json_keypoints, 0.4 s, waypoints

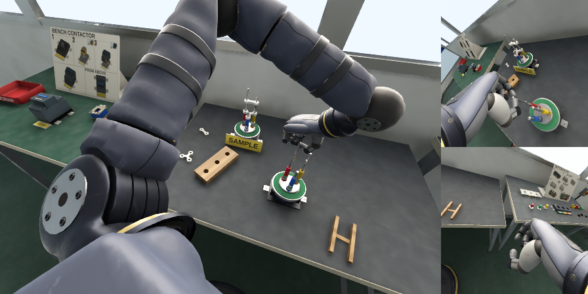R 359 -400 242, 0 26 -97, 100 0 0, 11, tips 17 28 106, 18 66 108, 6 43 74, -10 40 66, -21 39 59. L 491 192 227, 0 0 -100, -15 -99 0, 0, tips 18 -37 105, 19 -54 108, 7 -44 68, -10 -40 61, -21 -39 55. Base. Head 50 47. Camera 101 60 605, 44 52 -73, 76 -65 0
{"right": {"points": [359.3, -430.8, 357.5, 343.7, -400.0, 241.5, 374.8, -399.9, 241.6], "thumb": [16.7, 28.5, 105.8], "index": [17.6, 65.7, 107.6], "middle": [6.3, 43.4, 74.2], "ring": [-9.8, 39.7, 65.7], "little": [-21.3, 39.0, 59.2]}, "left": {"points": [491.3, 192.3, 346.8, 489.8, 182.5, 226.8, 492.7, 202.3, 226.8], "thumb": [18.2, -37.4, 105.2], "index": [18.9, -53.6, 107.5], "middle": [6.8, -43.8, 67.8], "ring": [-10.0, -40.2, 60.6], "little": [-21.0, -39.3, 55.0]}, "base": [0.0, 0.0, 0.000], "head": [0.865, 0.818]}

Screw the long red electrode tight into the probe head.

{"right": {"points": [360.0, -430.4, 357.3, 344.5, -399.6, 241.3, 375.3, -399.5, 241.3], "thumb": [16.9, 28.6, 105.8], "index": [17.5, 66.0, 107.5], "middle": [6.3, 43.4, 74.3], "ring": [-9.8, 39.8, 65.1], "little": [-21.1, 38.9, 59.2]}, "left": {"points": [494.9, 194.1, 346.7, 485.8, 188.7, 226.7, 503.1, 199.5, 226.7], "thumb": [19.7, -51.4, 96.8], "index": [22.2, -39.3, 97.5], "middle": [6.8, -43.8, 64.4], "ring": [-10.0, -41.2, 57.2], "little": [-21.2, -40.4, 52.7]}, "base": [0.1, -0.1, 0.000]}
